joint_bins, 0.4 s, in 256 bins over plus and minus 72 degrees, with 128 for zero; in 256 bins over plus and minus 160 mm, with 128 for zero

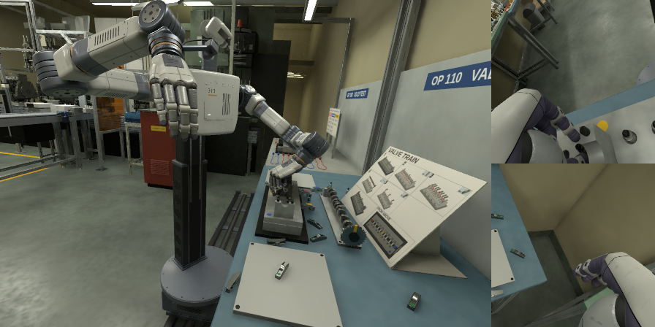R joints 95 75 -75 106 -110 84 -133, 545 -420 1207, 0 0 -100, 95 -30 0, 96, tips 15 -12 123, 21 106 124, 4 106 125, -13 107 122, -28 104 102. L joints 56 14 -59 73 90 -93 -79, 498 0 942, -2 1 -100, 64 76 -1, 8, tips 15 -30 124, 15 -61 125, 7 -45 63, -10 -42 57, -22 -41 51. Torso joints 782. Base. Camera 939 -646 1270, -67 69 -28, 71 71 7

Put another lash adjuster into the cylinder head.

128 128 128 128 128 128 128 255 128 128 128 128 128 128 128 128 128 128 128 128 128 128 128 133 133 133 138 133 122 139 35 128 128 128 128 126 128 128 128 132 128 129 133 129 130 132 128 128 128 128
